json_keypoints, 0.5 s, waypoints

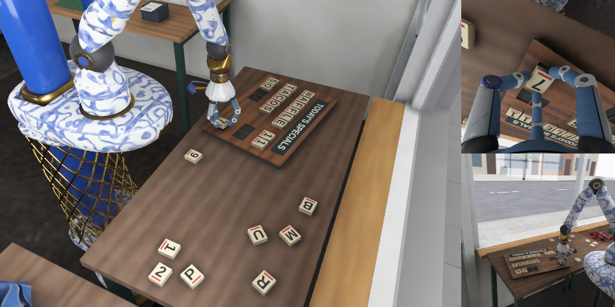R 341 190 45, 5 -8 -100, 16 98 -7, 39, tips 0 -23 145, 27 13 147, -26 12 146. Base. Camera 768 -626 777, -31 65 -69, 90 44 0
{"arm": {"points": [335.2, 199.9, 164.2, 336.7, 160.8, 47.0, 346.2, 218.8, 42.6], "thumb": [0.0, -23.1, 144.7], "index": [27.4, 13.0, 146.5], "middle": [-26.3, 12.0, 146.5]}, "base": [0.0, 0.0, 0.000]}

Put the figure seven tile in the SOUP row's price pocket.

{"arm": {"points": [332.7, 202.7, 154.8, 335.4, 171.5, 36.8, 342.5, 215.1, 33.8], "thumb": [0.0, -23.7, 145.1], "index": [19.2, 11.4, 144.6], "middle": [-17.7, 10.3, 144.1]}}
